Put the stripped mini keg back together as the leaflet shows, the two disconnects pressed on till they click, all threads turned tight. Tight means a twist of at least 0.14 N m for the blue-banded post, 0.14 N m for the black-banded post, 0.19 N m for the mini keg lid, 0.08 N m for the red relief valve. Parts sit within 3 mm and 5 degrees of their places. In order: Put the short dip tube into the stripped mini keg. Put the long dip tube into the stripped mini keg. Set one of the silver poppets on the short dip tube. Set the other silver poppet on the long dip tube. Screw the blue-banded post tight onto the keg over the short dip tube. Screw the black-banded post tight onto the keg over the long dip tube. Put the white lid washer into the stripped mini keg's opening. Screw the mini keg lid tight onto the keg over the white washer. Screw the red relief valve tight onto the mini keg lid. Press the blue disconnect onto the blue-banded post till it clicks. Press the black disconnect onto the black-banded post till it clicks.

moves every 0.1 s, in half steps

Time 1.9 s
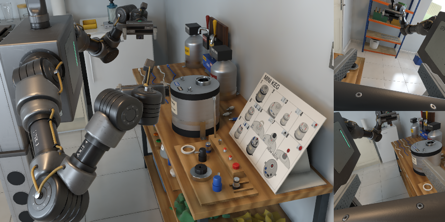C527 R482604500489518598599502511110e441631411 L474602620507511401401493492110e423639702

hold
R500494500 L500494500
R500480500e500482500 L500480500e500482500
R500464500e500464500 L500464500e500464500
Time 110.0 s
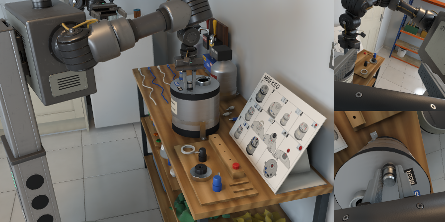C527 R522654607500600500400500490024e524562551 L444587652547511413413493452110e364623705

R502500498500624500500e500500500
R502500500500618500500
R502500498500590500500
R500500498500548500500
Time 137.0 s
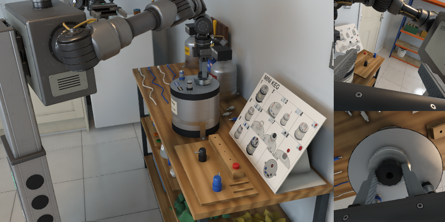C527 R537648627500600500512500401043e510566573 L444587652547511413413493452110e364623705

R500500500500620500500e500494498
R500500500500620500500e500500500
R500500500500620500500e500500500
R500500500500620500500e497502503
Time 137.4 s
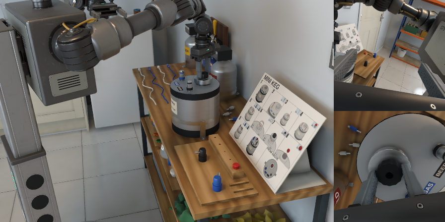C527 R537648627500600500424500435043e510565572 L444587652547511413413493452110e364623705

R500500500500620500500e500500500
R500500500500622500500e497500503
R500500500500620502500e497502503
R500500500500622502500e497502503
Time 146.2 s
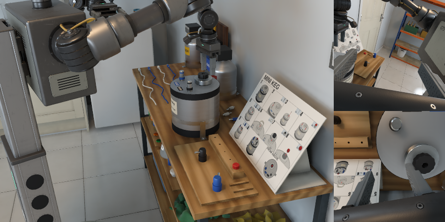C527 R541638605500600500450500587057e523553548 L444587652547511413413493452110e364623705

R524538382500416500500
R521548388500414500500e530500402
R521558388500410500500e522502409
R520560392500410500500e521520414
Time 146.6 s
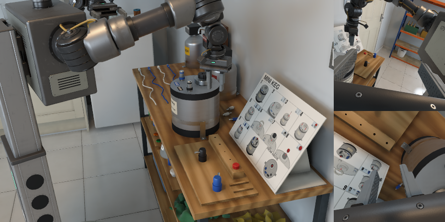C527 R546648581500600500409500541038e530553527 L444587652547511413413493452110e364623705

R522566392500410500500e522544411
R523570396500412500500e518554410
R522572398500414500500e512556419
R520572400500418500500e507556424
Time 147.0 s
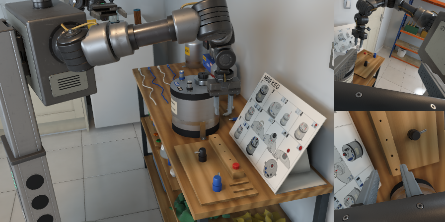C527 R550663559500600501402500478038e533563508 L444587652547511413413493452110e364623705

R520574400500424500500e501560420
R520576402500430500500e496562423
R519576406500438498500e493558429
R519570412500450498500e490548443 Le502500498
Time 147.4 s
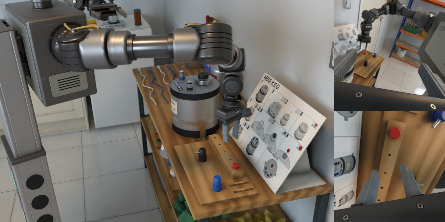C527 R554679538499600500425500433038e533576492 L444587652547511413413493452110e364623705

R516558428500464500500
R511542449498478500500
R508520473500488498500e498516483
Re497512487
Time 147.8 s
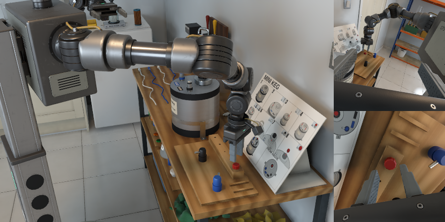C527 R557688527500600500439500420038e531581485 L444587652547511413413493452110e364624705

R498502498
hold
R500500500
hold
hold
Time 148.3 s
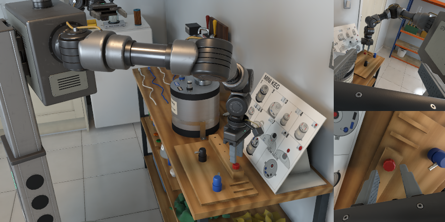C527 R557688526500600500440500420038e531582484 L444587652547511413413493452110e364624705

R502498502
hold
hold
hold
R498518500
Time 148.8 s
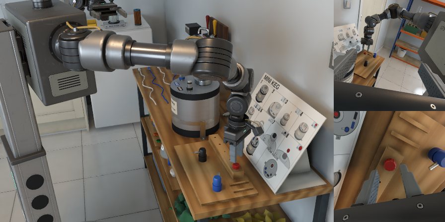C527 R557688527500600500440500420038e531582485 L444587652547511413413493452110e364624705

R498534500498500500500
R498540498
R500534498
R500522498
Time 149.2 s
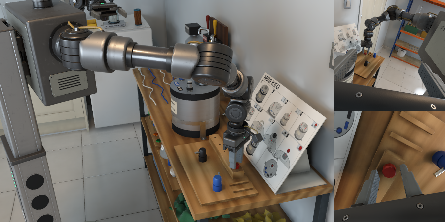C527 R557695526500600499440499420038e531587487 L444587652547511413413493452110e364624705

hold
hold
R498498500500500500494
hold
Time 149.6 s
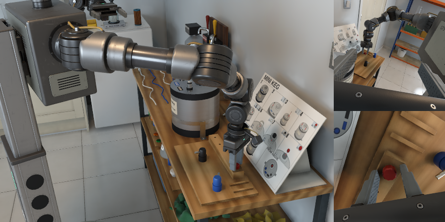C527 R557696526500600500440500420038e531587487 L444587652547511413413493452110e364624705

R500500500
R500500500500500500494
hold
R500500500500500500494
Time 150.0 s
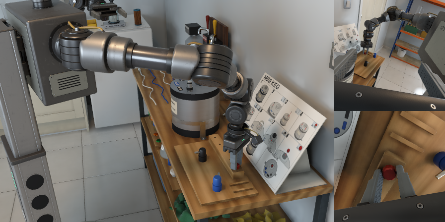C527 R557696526500600500440500420026e531587487 L444587652547511413413493452110e364624705

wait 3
R500500500500500500494
hold
hold
R500482500
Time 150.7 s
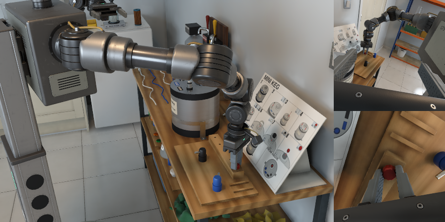C527 R557696526500600499440500420023e531587487 L444587652547511413413493452110e364624705

R500460502500498500500
R497436512500490500500
R496420526500478500500
R491406549500458500500e505434522
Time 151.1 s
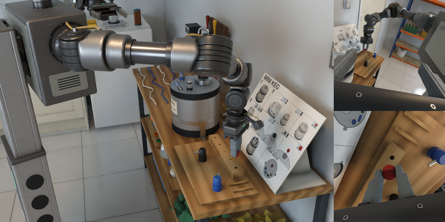C527 R557682530500600500449500414023e531580486 L444587652547511413413493452110e364624705

R486402571500438502500e507428541
R483406588500418502500
R479416596500406502500
R479418606500394500500
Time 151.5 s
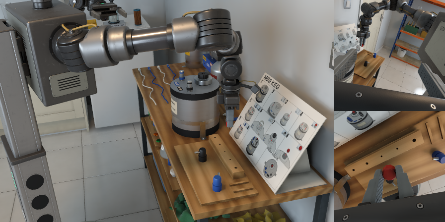C527 R553663549500600500508500400023e533566497 L444587652547511413413493452110e365624705

R477430605500388500500
R474438609500382500500e491440596
R475442611500378500500
R475446611500378500500e482460599
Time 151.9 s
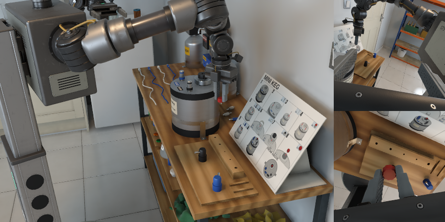C527 R548651569500600499574499433023e531554517 L444587652547511413413493452110e364624705

R475452611502380502500e479474596
R475456615502378502500
R476460618502378500500
R475464622500382498500
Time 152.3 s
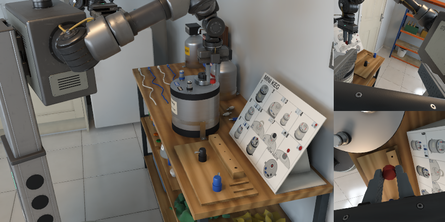C527 R543641596500600500597500525023e525548539 L445587652547511413413493452110e364624705

R474470625500390500500e443492619
R476480620500404500500e442508612
R482490609502420500500e444524604
R490498584502442500500e451526581
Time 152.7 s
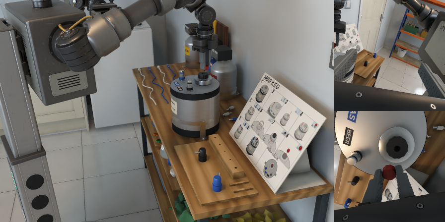C527 R539637618500600499566501575023e513548563 L444587652547511413413493452110e364623705

R492504554502464500500
R496502526502482498500
hold
hold
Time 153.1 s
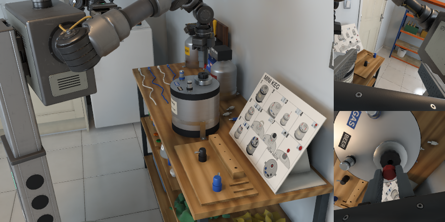C527 R538637625500600500552500585023e508551570 L444587652547511413413493452110e364624705

hold
hold
hold
hold
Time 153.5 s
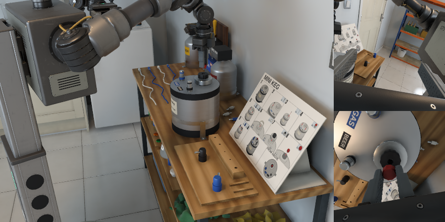C527 R538637625500600500552500585023e508551570 L444587652547511413413493452110e364624705

R500500498
hold
hold
hold
R497512503498500500500
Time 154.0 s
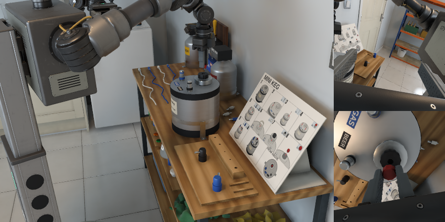C527 R538637625500600500552500585023e508551570 L444587652547511413413493452110e364624705

R496522509
R496526507
R499522504
R500522500
